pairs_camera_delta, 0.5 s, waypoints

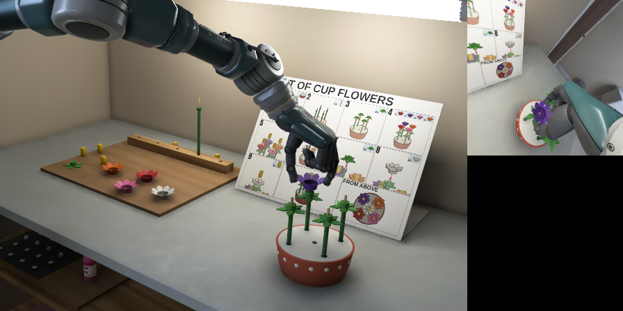R 142 40 1016, -2 94 33, 98 9 -19, 29, tips 15 16 125, 15 76 126, 6 44 72, -10 40 64, -21 39 58. Base. Camera 543, 3 -94 -34

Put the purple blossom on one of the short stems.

position x=+1 y=+7 z=+2 grip=+3 thumb thumb_x=+0 thumb_y=-3 thumb_z=+0 index index_x=+0 index_y=+1 index_z=+0 middle middle_x=+0 middle_y=+0 middle_z=+0 ring ring_x=+0 ring_y=+0 ring_z=+0 little little_x=+0 little_y=+0 little_z=+0
